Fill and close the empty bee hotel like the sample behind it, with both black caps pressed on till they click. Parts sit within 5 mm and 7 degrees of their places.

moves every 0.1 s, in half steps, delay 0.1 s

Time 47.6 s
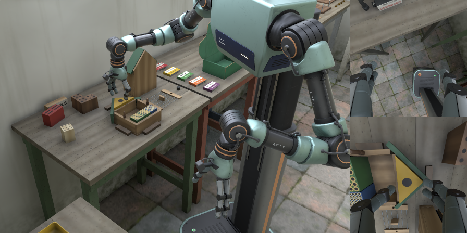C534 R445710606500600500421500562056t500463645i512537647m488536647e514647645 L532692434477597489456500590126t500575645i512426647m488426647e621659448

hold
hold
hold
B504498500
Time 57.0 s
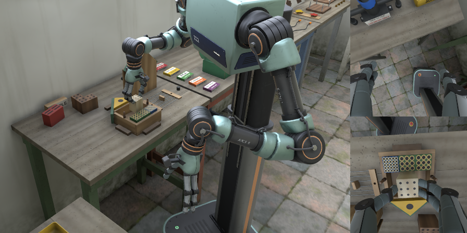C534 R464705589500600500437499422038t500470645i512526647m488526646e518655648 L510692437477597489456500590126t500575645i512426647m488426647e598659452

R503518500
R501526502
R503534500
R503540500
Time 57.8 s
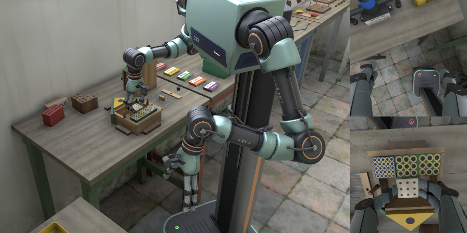C534 R465717589500600500437500422038t500470645i512526647m488526646e526660640 L510692437477597489456500590126t500575645i512426647m488426647e598659452

R500504500
hold
hold
hold
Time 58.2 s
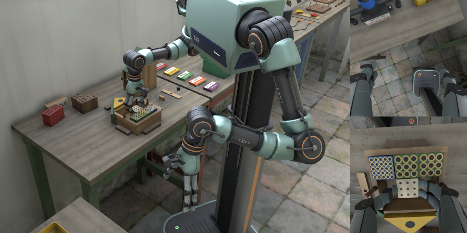C534 R464719589500600500437500422038t500470645i512526647m488526646e526661639 L510692437477597489456500590126t500575645i512426647m488426647e598659452

R503496500t500509498i500493498m500493498
Rt500499500i500499500m500499500
Rt500498500i500502500m500501500
R501492502t500498500i500503500m500503500
R501472502t500497500i500504500m500504500
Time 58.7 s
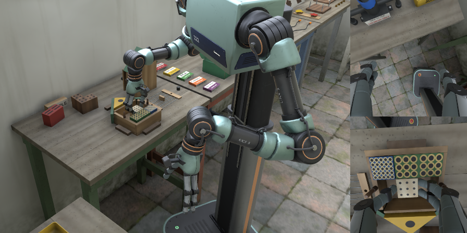C534 R465718589500600500437499422042t500468645i512527647m488527647e526661639 L510692437477597489456500590126t500575645i512426647m488426647e598659452

R501452502t500501500i500501500m500501500
R501444502t500492500i500510500m500510500
R501450502502500499500t500484500i500517500m500517500
R501466502t500476500i500525500m500525500
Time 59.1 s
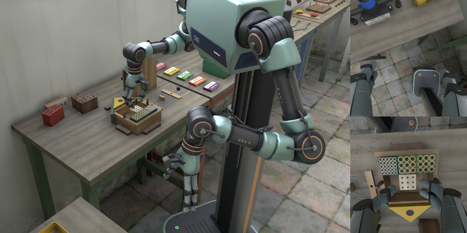C534 R465709589499600500437499422051t500464645i512533647m488533647e522657644 L510692437477597489456500590126t500575645i512426647m488426647e598659452

Rt500480500i500522500m500522500
hold
hold
hold
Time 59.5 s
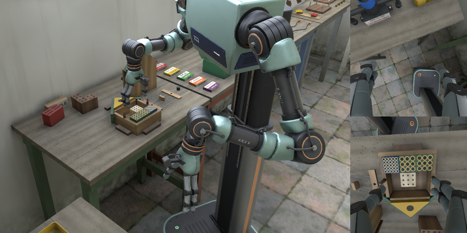C534 R465706589500600500437500422097t500442646i512556647m488556647e519656646 L510692437477597489456500590126t500575645i512426647m488426647e598659452

hold
R500498500
hold
R500500500
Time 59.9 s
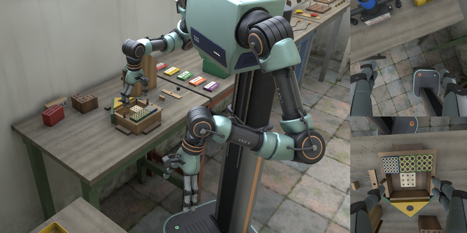C534 R465706589500600500437500422099t500441646i512558647m488557647e519656646 L510692437477597489456500590126t500575645i512426647m488426647e598659452

hold
hold
hold
R501492502 L501494502
R501480502e500480503 L501480502e500482500
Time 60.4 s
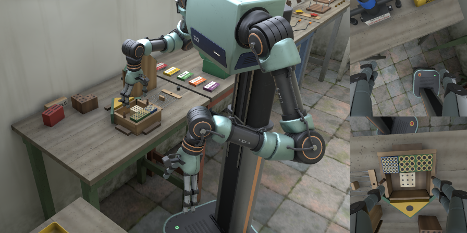C534 R464707589500600500437500422099t500441646i512558647m488557647e519657645 L510692437477597489456500590126t500575645i512426647m488426647e598659452

R501464502e503464500 L501464502e500464500
R501452502e503454500 L503452500e500454500
R503452500e500454503 L503452500e499454498
R503458500e503456500 L501456502e500458503
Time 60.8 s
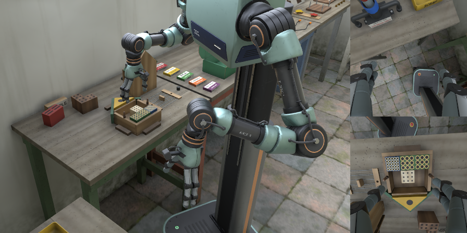C534 R464699589500600500437500422099t500441646i512558647m488557647e519650646 L510684437477597489456500590126t500575645i512426647m488426647e598654452

R501474502e506472498 L501474502e501472504
hold
hold
hold
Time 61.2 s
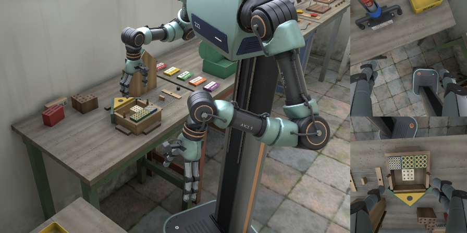C534 R464694589500600500437500422099t500441646i512558647m488557647e519644646 L510680437477597489456500590126t500575645i512426647m488426647e598647452

hold
R482500507500496500500
R461502516498492501500
R437504525498478501500
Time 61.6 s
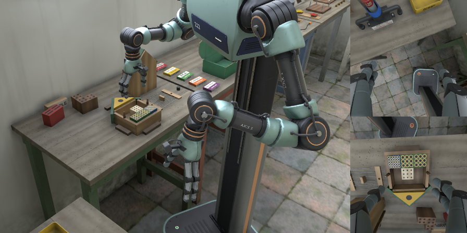C534 R462694589500600500438500421099t500441646i512558647m488557647e518644646 L510680437477597489456500590126t500575645i512426647m488426647e598647452

R424506532500462500500
R418508534500448500500
R420508533500440500500
R424506532500436500500
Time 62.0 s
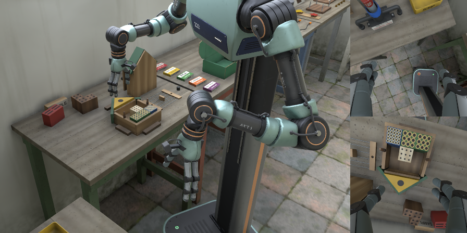C534 R446696596500600500464500407099t500441646i512558647m488557647e505639650 L509680438477597489456500590126t500575645i512426647m488426647e598647452

R423506533498434501500
R421506531498434501500
R421506531500434500500
R421506531501434502500
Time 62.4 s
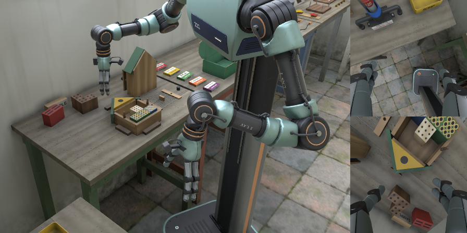C534 R429698603501600499510499401099t500441646i512558647m488557647e496638648 L510680437477597489456500590126t500575645i512426647m488426647e598647452

R423508533500436503500
R421510531500434503500
R421514531501438502500
R423526530501448502500
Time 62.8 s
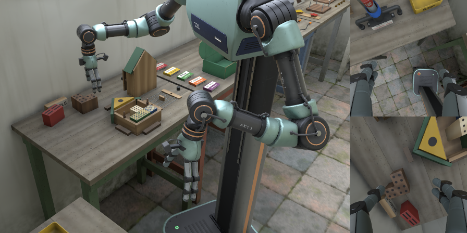C534 R412700609501600500554499416099t500441646i512558647m488557647e487639641 L509680438477597489456500590126t500575645i512426647m488426647e598647452

R430536529501462502500
R453540519501478502500
R479538510
R495524504
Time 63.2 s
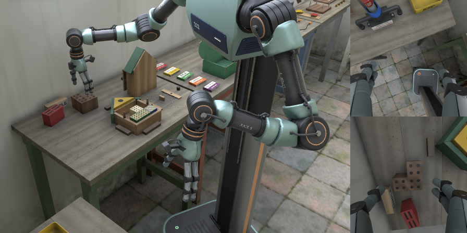C534 R399708614501600500572499430099t500441646i512558647m488557647e477640630 L509680437477597489456500590126t500575645i512426647m488426647e598647452

hold
R503498500
hold
hold
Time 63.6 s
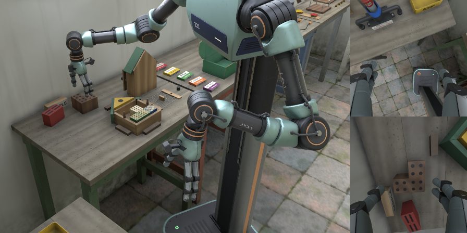C534 R399710614500600500572500430099t500441646i512558647m488557647e477641628 L510680438477597489456500590126t500575645i512426647m488426647e598647452

hold
R503512500
R503524500
R503534500
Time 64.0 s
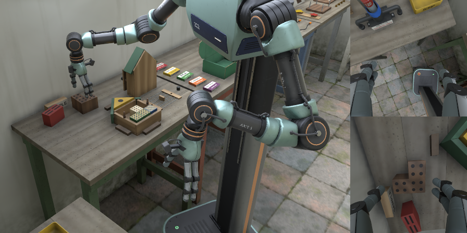C534 R399712614500600501572500430099t500441646i512558647m488557647e477641628 L509680437477597489456500590126t500575645i512426647m488426647e598647452

R502534499
R502530499
R502522499t500506500i500497500m500497500
R503514500i500490500m500491500
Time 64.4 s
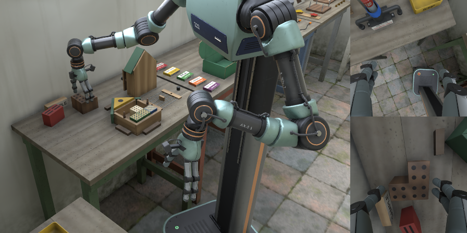C534 R399719614500600500572500430099t500441646i512558647m488557647e476643624 L509680437477597489456500590126t500575645i512426647m488426647e598647452

R503506500
Ri500496500m500496500
R501498502i500501500m500501500
Rt500504501i500496500m500496500
Rt500518500i500484500m500484500
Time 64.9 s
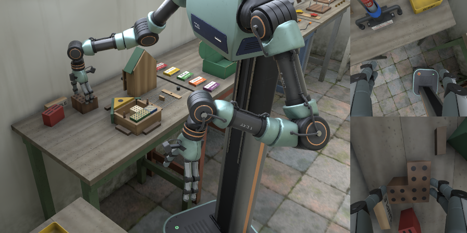C534 R399721614500600500572500430088t500446646i512551647m488551647e476643623 L510680438477597489456500590126t500575645i512426647m488426647e598647452

Rt500531497i500473498m500474498
Rt500533495i500473497m500473497
Rt500533495i500473497m500473497
Rt500529496i500476497m500476497
R503498500t500524497i500480498m500480498
Rt500519499i500484499m500484499
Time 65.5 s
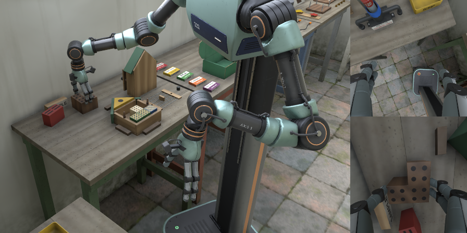C534 R399721614500600501572500430082t500449646i512548647m488548647e476643623 L509680438477597489456500590126t500575645i512426647m488426647e598647452

Rt500515500i500488500m500488500
Rt500511500i500492500m500492500
Rt500508500i500494500m500494500
Rt500507500i500495500m500495500
R504484499498500501500t500506501i500496500m500496500
R507464499
R517444496500508500500t500509501i500495500m500495500
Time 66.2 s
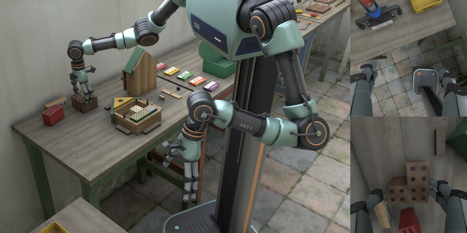C534 R399719614500600500572500430085t500446645i512548647m488548647e476643624 L509680437477597489456500590126t500575645i512426647m488426647e598647452

R538430486500522500500t500511500i500493500m500493500
R557432477500538500500t500512500i500492500m500492500
R569444472500554500500t500513500i500491500m500491500
R576458468499566498500
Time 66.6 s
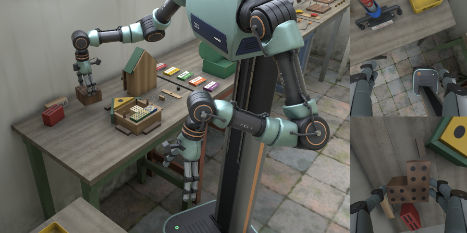C534 R407707611500600500557501418084t500447646i512548647m488548647e482642633 L509680438477597489456500590126t500575645i512426647m488426647e598647452

R579466469499570498500
R579470469500570500500t500512500
R579472466500570500500
R577474467499570498500
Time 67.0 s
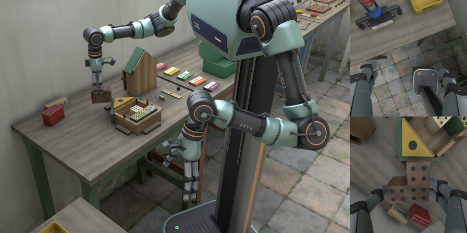C534 R424700604499600501510501401084t500447646i512548647m488548647e492640643 L509680438477597489456500590126t500575645i512426647m488426647e598647452

R579476469499570498500
R580476467500568500500
R582478466500568500500
R582486466499560498500
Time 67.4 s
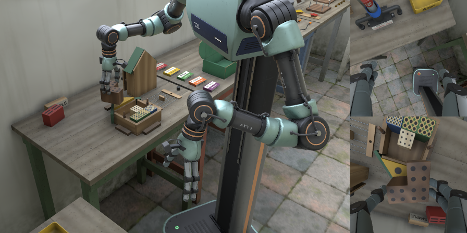C534 R440695597499600501462500407084t500447646i512548647m488548647e499639648 L509680438477597489456500590126t500575645i512426647m488426647e598647452

R580498467499546498500
R564514473499528498500
R539528484500512500500
R516530494
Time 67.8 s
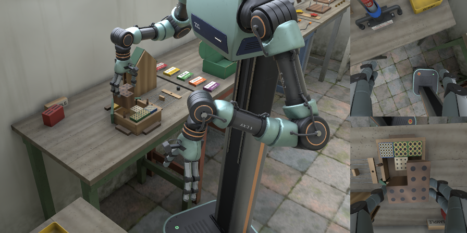C534 R454697591500600500437500422084t500447646i512548647m488548647e510643647 L510680437477597489456500590126t500575645i512426647m488426647e598647452

R504520499
R500510500
R501504502
hold
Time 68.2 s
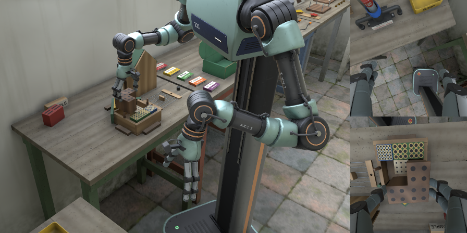C534 R455701590500600501437500422084t500447646i512548647m488548647e515646642 L509680437477597489456500590126t500575645i512426647m488426647e598647452

hold
hold
R497498497506500498500
R493496492510500494500
R491496487513500491500
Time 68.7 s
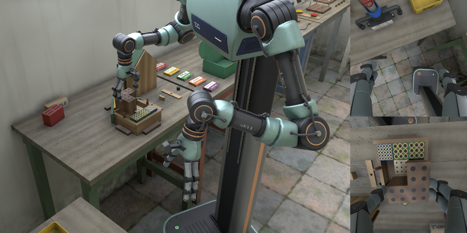C534 R455701591501600502437502422084t500447646i512548647m488548647e515648641 L510680438477597489456500590126t500575645i512426647m488426647e598647452

R492500488515500490500
R495504491512500492500
R499504496506500495500
R500504497
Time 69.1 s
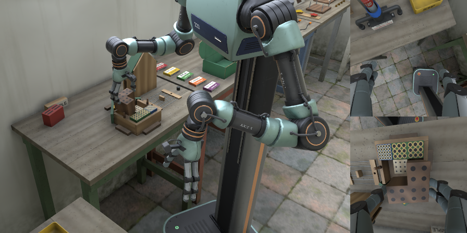C534 R453702588507599511438513423084t500447646i512548647m488548647e514655627 L509680437477597489456500590126t500575645i512426647m488426647e598647452

R500502500498500501500
R501502504495500507500
R507502508489500509500
R508504509486500512500
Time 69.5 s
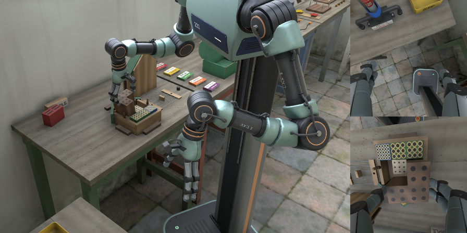C534 R453703588507599511438513423084t500447646i512548647m488548647e514655626 L510680437477597489456500590126t500575645i512426647m488426647e598647452

R509504511486500512500
R511504506488500508500
R511504501493500504500
R507504496
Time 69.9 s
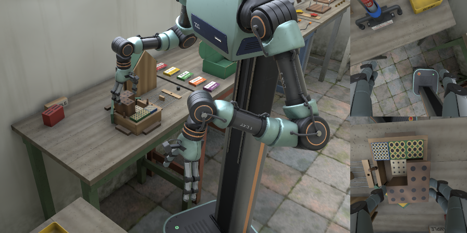C534 R454705589500600502437501422084t500447646i512548647m488548647e517650637 L510680438477597489456500590126t500575645i512426647m488426647e598647452

R506508495
R503514497
R503522500
R503534503
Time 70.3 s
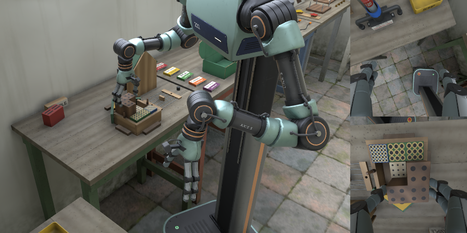C534 R455707589499600501437500422084t500447646i512548647m488548647e519650637 L510680437477597489456500590126t500575645i512426647m488426647e598647452

R501542502
R500542503
R501532502
R501520502
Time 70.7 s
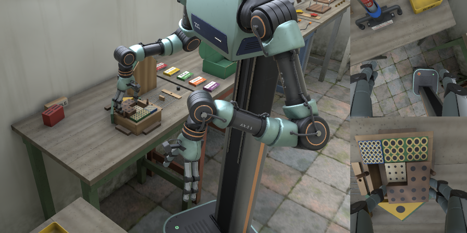C534 R455715589499600501437500422084t500447646i512548647m488548647e521652633 L510680437477597489456500590126t500575645i512426647m488426647e598647452

R503510500
hold
hold
Rt500508500i500494500m500494500
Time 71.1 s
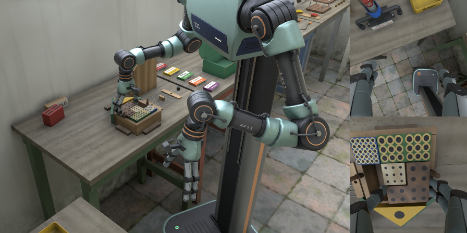C534 R455718589499600500437500422084t500447646i512548647m488548647e522653631 L510680437477597489456500590126t500575645i512426647m488426647e598647452

Rt500503500i500498500m500498500
R501496502t500499500i500501500m500501500
R501492502t500498500i500502500m500502500
R503472500t500497500i500503500m500503500
R503454500499500498500t500509500i500496500m500496500
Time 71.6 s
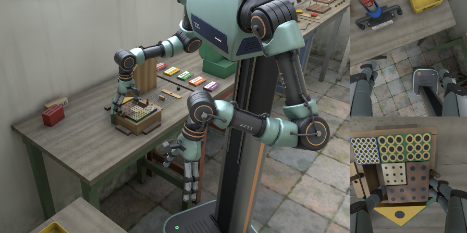C534 R455718589499600500437500422087t500445646i512550647m488550647e522653632 L510680437477597489456500590126t500575645i512426647m488426647e598647452

R501446502t500524499i500485500m500485500
R500448503t500537495i500474498m500474498
R501468502t500502500i500497500m500497500
R503488500t500498501i500497500m500497500
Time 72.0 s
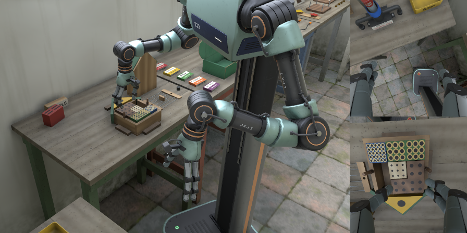C534 R455708589500600500437500422056t500465645i512538647m488538647e519650637 L510680437477597489456500590126t500575645i512426647m488426647e598647452

hold
hold
R501498502i500499500 B500500501
B502498510
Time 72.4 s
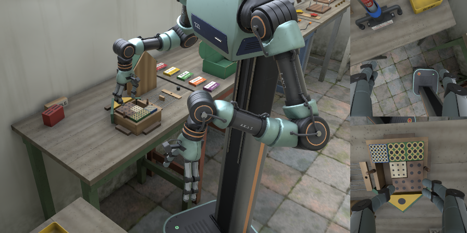C534 R455707589500600500437500422056t500463646i512536647m488536647e518650637 L510680437477597489456500590126t500575645i512426647m488426647e598647452

B505496526
B508493543
B510492557
B511491564
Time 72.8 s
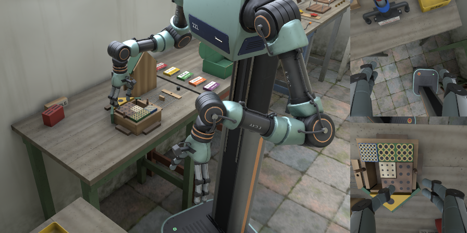C534 R449706580500600500444500417056t500463646i512536647m488536647e510650635 L517680434478597487448500585126t500575645i512426647m488426647e602647455

B511491566
B510491561
B508493548
B506495533
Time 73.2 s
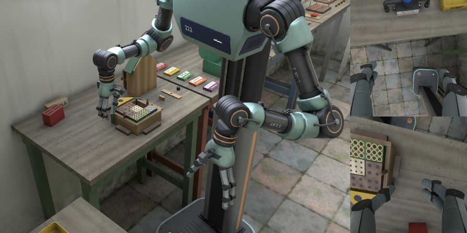C534 R439707561500600500460500408056t500463646i512536647m488536647e490650625 L533680429481597483433500575126t500575645i512426647m488426647e613647466

hold
hold
hold
hold
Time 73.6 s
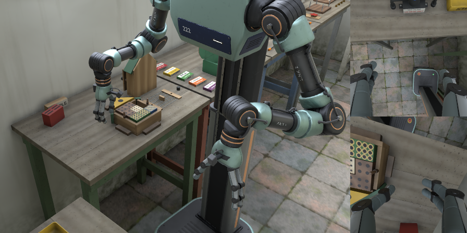C534 R438707556500600500464500407056t500463646i512536647m488536647e483650621 L536680428482597482430500572126t500575645i512426647m488426647e617647469

hold
hold
R479496510500504500500
R459494520500510500500
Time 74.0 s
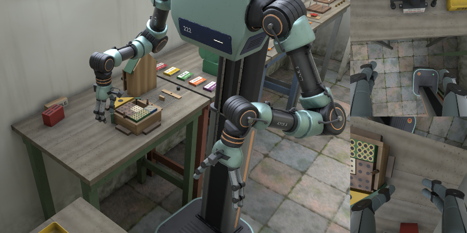C534 R438707556500600500464500407056t500463646i512536647m488536647e484650621 L536680428482597482430500572126t500575645i512426647m488426647e616647469

R437494531500526500500
R422494539500544500500
R416492541500560500500
R419492538500568500500
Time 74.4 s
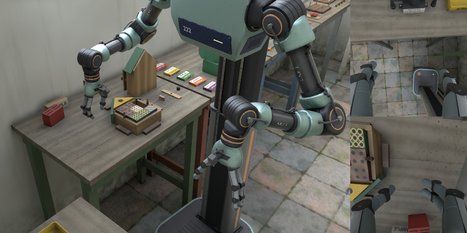C534 R424705563500600500443500418056t500463646i512536647m488536647e471642627 L536680428482597482430500572126t500575645i512426647m488426647e616647469

R421492537500572500500
R422492536500570500500
R422492536500572500500
R424492537500570503500
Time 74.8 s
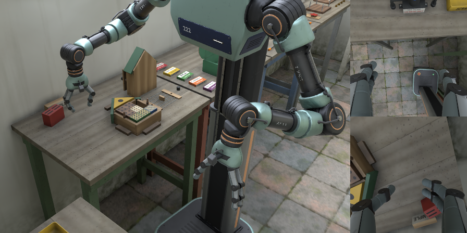C534 R407704570501600500410501456056t500463646i512536647m488536647e459634629 L536680428482597482430500572126t500575645i512426647m488426647e616647469

R421492537500572503500
R422492536501570502500
R421494537500570500500
R421498537500568500500
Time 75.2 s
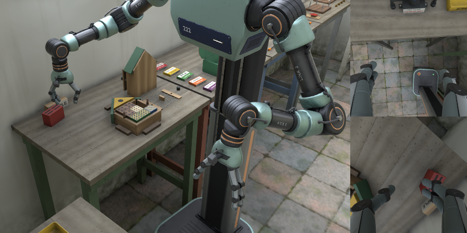C534 R390703578501600500400501506056t500463646i512536647m488536647e452630627 L536680429482597482430500572126t500575645i512426647m488426647e616647469

R418510537501558502500
R425522533501540502500
R449532523501522502500
R475536514
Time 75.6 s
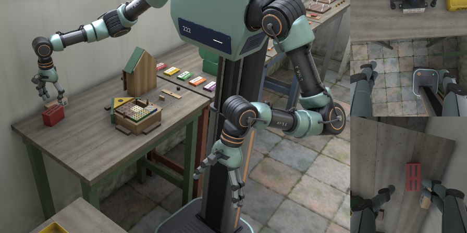C534 R373706585501600499410501543056t500463646i512536647m488536647e446632617 L536680428482597482430500572126t500575645i512426647m488426647e616647469

R494524505
R501506502
hold
hold
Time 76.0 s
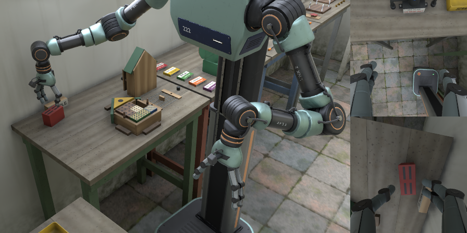C534 R371711586500600500410500544056t500463646i512536647m488536647e444634612 L536680429482597482430500572126t500575645i512426647m488426647e617647469

hold
hold
hold
hold
R504498499
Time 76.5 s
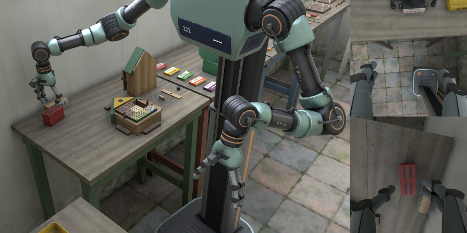C534 R371711586500600500410500544056t500463646i512536647m488536647e444634612 L536680428482597482430500572126t500575645i512426647m488426647e616647469

hold
hold
hold
R504510499
R506524498
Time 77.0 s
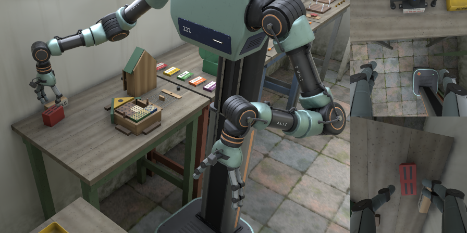C534 R372711586500600500410500544056t500463646i512536647m488536647e445634612 L536680429482597482430500572126t500575645i512426647m488426647e616647469

R504532499
R503534500
R504530502
R503522500t500505500i500496500m500496500
